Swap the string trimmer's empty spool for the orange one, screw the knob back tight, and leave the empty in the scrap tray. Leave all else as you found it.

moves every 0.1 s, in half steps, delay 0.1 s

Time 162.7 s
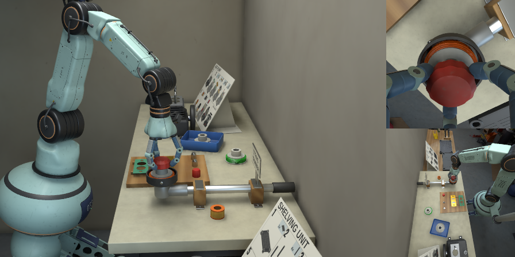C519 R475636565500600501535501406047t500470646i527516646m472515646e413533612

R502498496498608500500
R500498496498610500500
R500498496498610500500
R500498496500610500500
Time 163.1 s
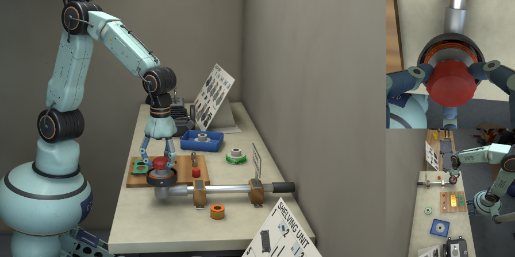C519 R475636565500600500454500411047t500470646i528516646m472516646e413533612

R500498496500608500500i458483474m537476475
R500498496498612500500i456487474m534472475
R500498496498614500500i454491474m531468475
R498498496500614500500i453495475m528463475
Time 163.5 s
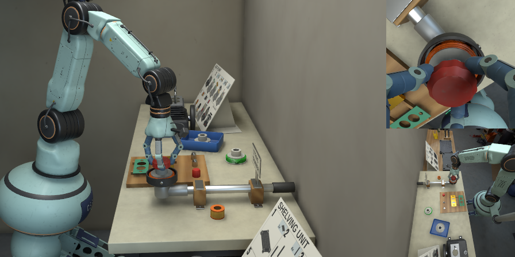C519 R475636566500600500404500472046t500471645i531507645m479525645e413533612

R498498496500606502500i452498474m526460474
R498498502500566502500i455503477m524456475
R500496504498526500500t501529485i456508478m522452474
Rt501529485i455510478m521450473
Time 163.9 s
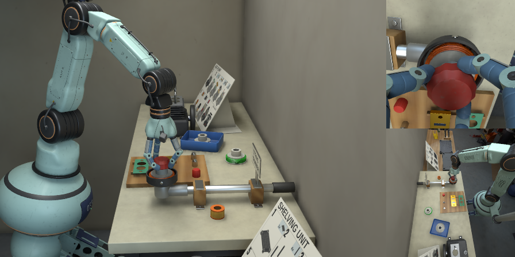C519 R475636564500600500408500539044t500472645i528501644m483530644e413533611

Rt501529485i455512478m520449473
Rt501523490i461504482m522456477
Rt500508497i486503497m513483494
R500496504500498500500t500499500i501500500m499501500
R500496504500490500500t500497500i502502500m497502500
R500496504500480502500t500496500i503503500m495502500
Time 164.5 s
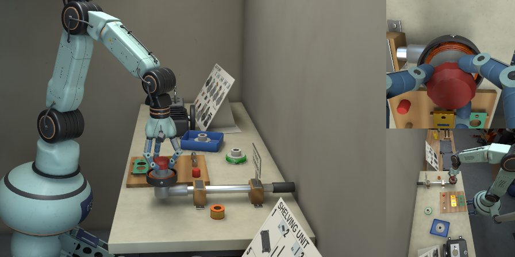C519 R475636565500600500409501541047t500470645i530500645m483530645e413533612

R500498502500452502500t500491501i508509501m490501501
R500500500500426500500t500490501i506515501m488493502
R500500500500414500500t500495501i503514501m490492502
R500500500500412500500i498510501m494493501
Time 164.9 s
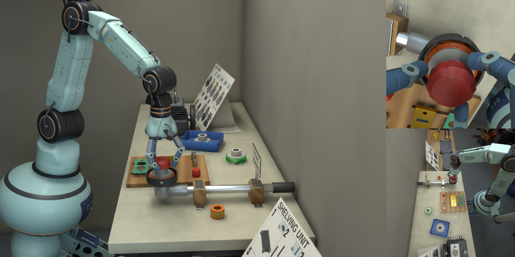C519 R475636565500600500400500507062t500461646i537510646m473530646e413533612

R500500500502412500500m496495500
R500500500502412500500t500505500i495500500m502493500
R500500500500414500500i495499500m503495500
R500500500500418498500t500505500i496498500
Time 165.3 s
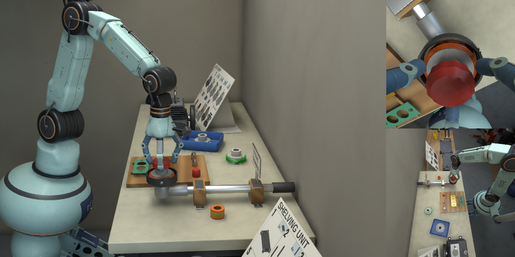C519 R475636565500600500418500443062t500461647i534519646m467520647e413533612

R500500500500450500500t500505500i496498500m504497500
R500500500500484500500t500505500i496498500m504497500
R500500500t500499500i496498500m501500500
Rt500499500i496498500
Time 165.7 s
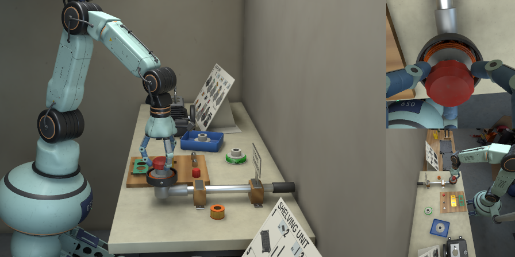C519 R475636565500600500446500416052t500466647i530517646m470517647e413533612

Ri496498500
Rt500514496i486492495m516491494
R500500500500506500500t500526490i472484485m531482485
R500500500500518500500t500534483i462478473m540477473
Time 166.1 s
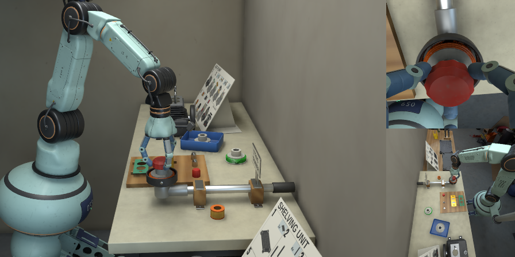C519 R475636565500600500446500416049t500467647i526515647m471517647e413533612

R500498500500536500500m539477474
R500498498500556500500t500532484i461480474m537475475
R502498498500564500500i459483475m534473476
R502498498500556500500i457487474m531469476
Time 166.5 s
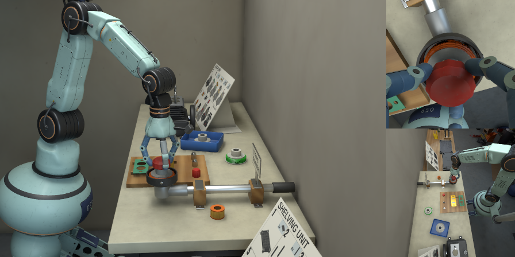C519 R475636565500600500426500432046t500469646i529509646m477521646e413533612

R500498500498538500500i457492475m529465476
R500498500498518500500i456494475m528462475
hold
Ri455496475m527460475
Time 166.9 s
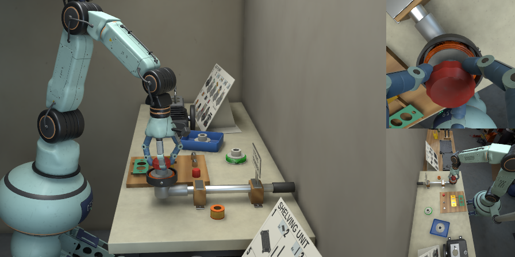C519 R475636565500600500411500455045t500470645i529506645m479525645e413533612

hold
Ri455498475m526459474
hold
R498496500t501531485i454499475m526457473
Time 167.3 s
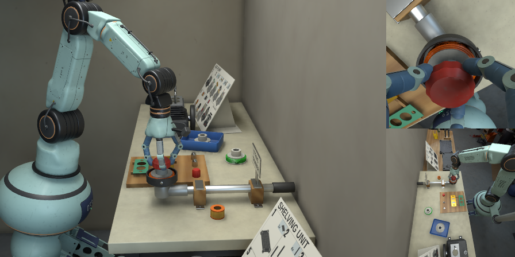C519 R475636565500600500411500454045t500470645i528507645m478524645e413533612

hold
Rt501531485i454500475m526457473
R498496502
Rt501531485i455501475m527456472
